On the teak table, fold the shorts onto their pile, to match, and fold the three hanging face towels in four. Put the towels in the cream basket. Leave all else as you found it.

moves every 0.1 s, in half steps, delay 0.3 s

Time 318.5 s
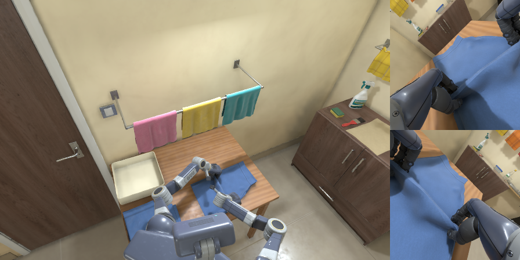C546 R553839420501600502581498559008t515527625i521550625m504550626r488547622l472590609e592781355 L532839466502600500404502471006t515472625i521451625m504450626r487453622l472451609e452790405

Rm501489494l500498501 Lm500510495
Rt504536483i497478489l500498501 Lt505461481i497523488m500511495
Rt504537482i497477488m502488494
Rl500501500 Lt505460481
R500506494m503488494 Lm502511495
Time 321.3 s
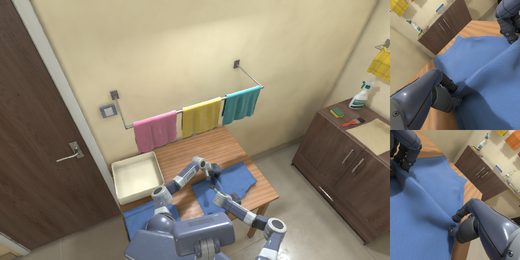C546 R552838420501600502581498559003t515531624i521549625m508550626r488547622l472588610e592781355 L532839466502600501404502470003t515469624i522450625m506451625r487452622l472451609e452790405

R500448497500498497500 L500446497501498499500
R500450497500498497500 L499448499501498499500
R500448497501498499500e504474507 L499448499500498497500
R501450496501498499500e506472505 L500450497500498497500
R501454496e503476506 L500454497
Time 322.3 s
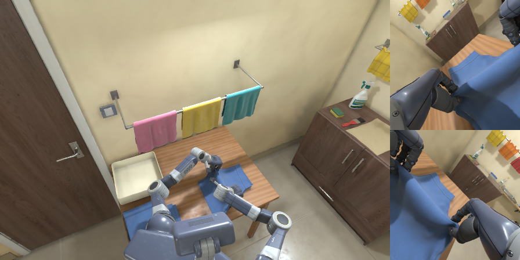C546 R553815420504600503579495561003t515531624i521550625m508550626r488547622l472588610e594769357 L532815466505600502406505468003t516468624i522450625m506451625r487452622l472451609e448781409

L500498497
hold
R501498496 L500496497
R501490496e500490500 L500490497e501488501
R501476496e500476500 L500476497e501476501
R500462497e500464500 L500460497e503462503
R500452497e500458500 L500450497e503456503
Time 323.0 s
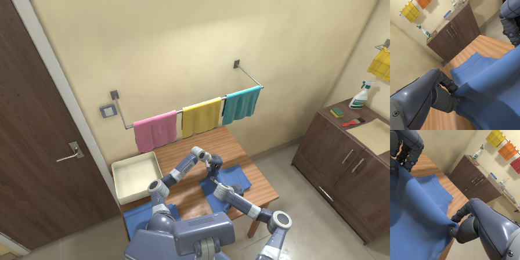C546 R553813420504600503579495562003t515531624i521549625m508550626r488547622l472588610e594768358 L532813466505600501406505467003t515469624i522450625m506451625r487452622l472451609e448780409

R501448496e500456500 L500448497e506454503
R501450496e500456500 L501450499e506454503
R501456496501500499500e500458500 L501456499e504456501
R500458497e500460500 L500458497e504458501
R500458497e500460500 L500458497e503458500
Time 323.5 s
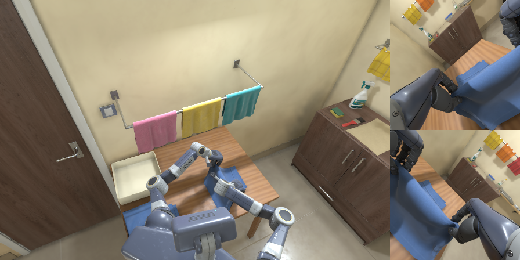C546 R553802420504600503579495562003t515531624i521549625m508550626r488547622l472588610e595759358 L532802466505600502406505467003t515469624i522450625m506451625r487452622l472451609e447771409

R501456496e501458499 L500456497e504458501
R501458496e501458499 L500456497e504458501
R501462496e501460499 L500460497e504460501
R500472497e501468499 L500472497e504466498
Re501484499 Le504482498
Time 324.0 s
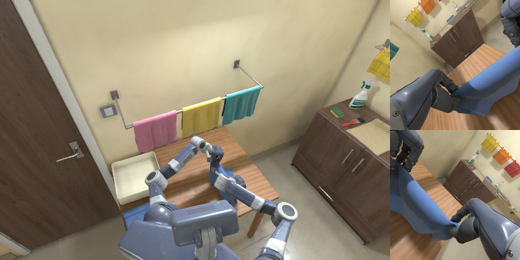C546 R553790420504600504579494561003t515531624i521549625m508550626r488547622l472588610e594747358 L532790466505600501406505467003t515469624i522450625m506451626r487452622l472451609e447759409

hold
hold
hold
R501496496
hold
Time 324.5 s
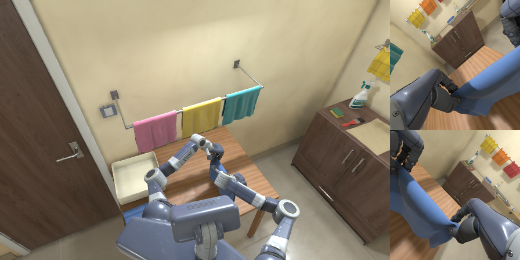C546 R552786420504600503579495562003t515531624i521549625m508550626r488547622l472588610e594741358 L532786466505600501406505467003t515469624i522450625m506451626r487452622l472451609e447753409

hold
R501492496 L500490497
R503486497 L500484497
R503474497500498500500 L500472497501498499500
R503464497500496500500 L500462497
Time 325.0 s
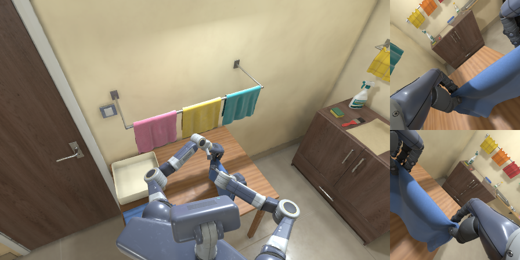C546 R553786420504600504579494561003t515531624i521549625m508550626r488547622l472588610e594741358 L532786466505600501406505467003t516469624i522450625m506451626r487452622l472451609e447753409

R506452497500494500500 L501452496501496499500
R511446497501492499500 L503446494501492499500
R514448497501492499500e515472495 L503446494501490499500
R516454498501490499500e517472494 L504452493501490499500
R518462498501488499500e521478490 L504460493501490499500
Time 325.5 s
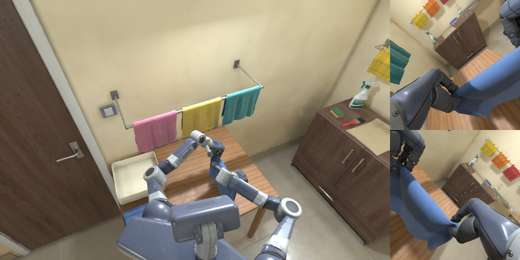C546 R553777420504600504576494564003t515531624i521549625m508550626r488547622l472588610e595738358 L532777466506600502407506465003t515469624i522450625m506451626r487452622l472451609e447750410

R521468498501488499500e525484485 L504468490501488499500
R525472499501486499500 L507470487501486499500
R530474501503484500500 L511472483503484497500e496482504
R535474500504482498500 L512474478503482497500e497488503
R541474500504480498500 L515476476503482497500e500490503
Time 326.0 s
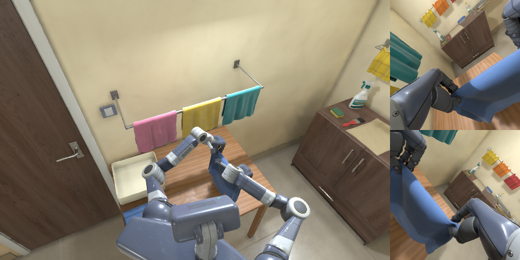C546 R558767420506600506569492572003t516531624i521550625m508550626r488547622l472588610e600731356 L533766464507600504411508455003t515468624i522450625m506451626r487452622l472451609e446745411

R545476502504478498500 L518476473503480497500
R550478503504478498500 L518478470503478497500
R555482503504476498500 L520480467501476496500
R560484504504474498500 L522484465503474497500
R560488504504472498500e541508442 L523488461503472497500
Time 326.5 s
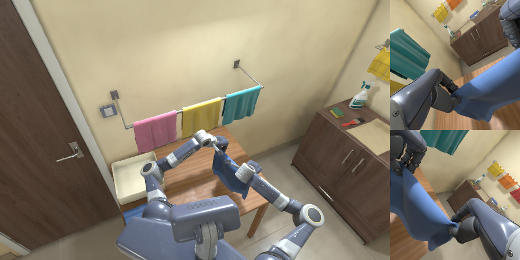C546 R569760422506599510555489583003t516531624i521550625m508550626r488547622l472588610e610729347 L537760459509599508421512440003t514468624i522450625m506451626r487452622l472451609e444742412

R560490504506474497500e537508444 L523490461503472497500
R555492503506478497500e528510453 L520492467503476497500
R545494502504480498500e522514460 L518494473503480497500
R531496502503486500500e512508476 L511496480501486499500
R518498501503492500500 L505498486501492499500
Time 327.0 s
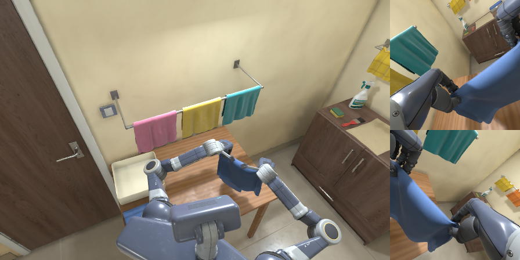C546 R585757424505599515533484593003t516531624i521550625m508550626r488547622l472588610e621730333 L543757450510599513438516423003t514468624i522450625m506450626r487451622l472451609e448740413

R507498498
hold
hold
hold
hold
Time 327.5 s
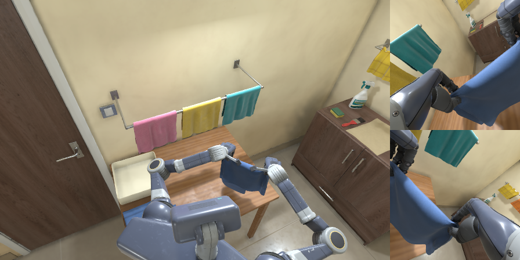C546 R591757425504598517524482595003t517532624i521550625m508550626r488547622l472588610e625733327 L545757447510598515446518418003t513468624i522450625m506450626r487451622l472451609e452740414

hold
hold
hold
hold
hold
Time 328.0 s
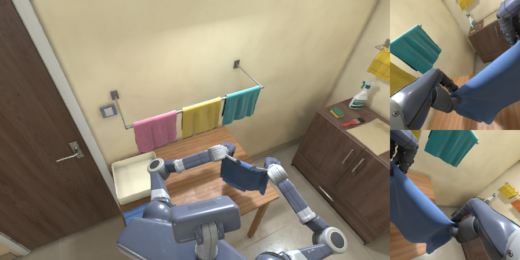C546 R591757425504598517524482595003t517532624i521550625m508550626r488547622l472588610e625733327 L545757447510598515446518418003t514468624i522450625m506450626r487451622l472451609e452740414

hold
hold
hold
hold
hold
